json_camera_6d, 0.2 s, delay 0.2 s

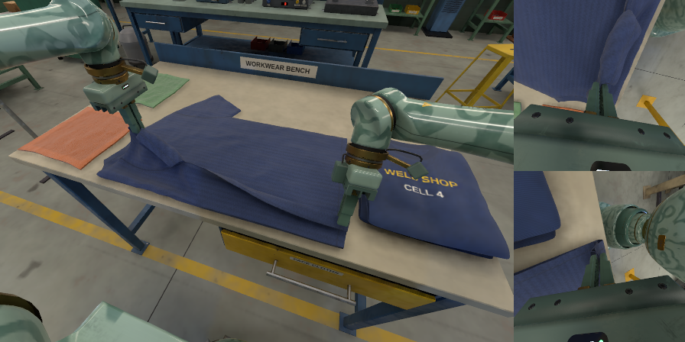R 179 98 428, -14 93 35, -27 30 -91, 5. L -297 -110 511, -2 67 74, -30 71 -64, 3. Base. Head 19 49. Camera 1270, 0 -66 -75
{"right": {"position": [0.179, 0.098, 0.428], "rotation": [0.950, 0.228, -0.211, -0.275, 0.300, -0.913], "gripper": 0.005}, "left": {"position": [-0.297, -0.110, 0.511], "rotation": [0.953, 0.235, -0.192, -0.303, 0.705, -0.641], "gripper": 0.003}, "base": [0.000, 0.000, 0.000], "head": [0.328, 0.849]}

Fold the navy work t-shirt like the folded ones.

{"right": {"position": [0.184, 0.095, 0.445], "rotation": [0.951, 0.233, -0.205, -0.265, 0.267, -0.927], "gripper": 0.007}, "left": {"position": [-0.285, -0.115, 0.562], "rotation": [0.952, 0.242, -0.187, -0.303, 0.678, -0.669], "gripper": 0.003}, "base": [0.000, 0.000, 0.000], "head": [0.329, 0.849]}
